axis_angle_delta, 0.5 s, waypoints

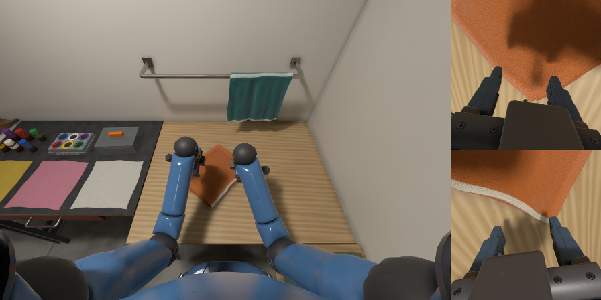R 510 -69 741, 28 -4 -96, 95 -14 28, 65. L 539 124 741, 27 -4 -96, -95 14 -28, 66. Base. Head 0 52. Camera 106 0 1416, 62 0 -79, 0 -100 0

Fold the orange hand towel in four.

right position: -0.5 2.8 -1.3; rotation: 0.12 0.31 -0.94 18.6; gripper: 7.0
left position: 4.2 0.0 -1.3; rotation: 0.12 0.31 -0.94 18.2; gripper: 7.3
base: 0.0 0.0 0.0
head: 0.0 -0.1
